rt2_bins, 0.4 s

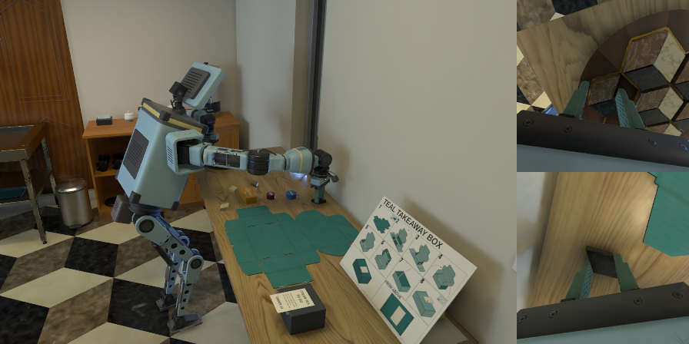R 573 -577 29, 0 0 -100, -92 -39 0, 35. L 362 224 47, 0 1 -100, 73 -68 -1, 43. Base. Camera -517 -1827 880, 47 79 -40, 86 -51 0

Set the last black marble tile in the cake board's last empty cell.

0 116 162 158 128 130 126 255 121 177 153 128 128 128 135 128 128 128
